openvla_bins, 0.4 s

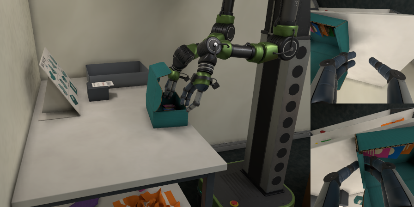R 57 -40 1467, -31 93 20, 17 26 -95, 3, tips 0 -13 144, 12 7 146, -12 7 146. L 127 6 1134, -42 80 43, 20 54 -82, 30, tips 0 24 145, 12 -22 146, -12 -23 147. Base. Camera 1375, 0 -93 -38

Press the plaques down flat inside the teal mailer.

105 125 136 128 109 120 0 128 128 128 128 128 128 128 128 128 128 128 128 128 128 128 61 128 128 128 128 128 128 128 128 128 128 128 128
